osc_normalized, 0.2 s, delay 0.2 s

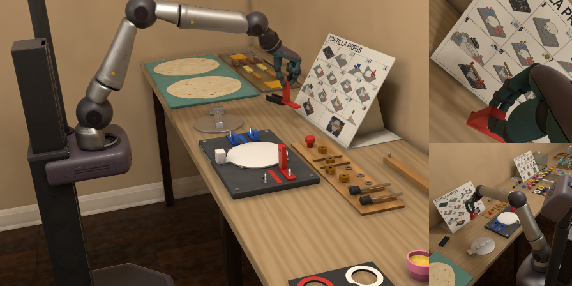R 695 -47 161, 0 0 -100, 99 14 0, 9, tips 15 33 124, 24 56 126, 6 57 125, -10 43 56, -22 41 51. Base. Camera 41 -1666 682, 22 90 -39, 96 -26 -7

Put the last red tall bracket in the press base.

[0.000, 0.000, 0.000, 0.000, 0.000, 0.000, 1.00, 0.000, 0.000, 0.000, 0.000, 0.000, 0.000, 0.000, 0.000, 0.000, 0.000, 0.000, 0.000, 0.000, 0.000, 0.000, -0.050, -0.311, -0.003]
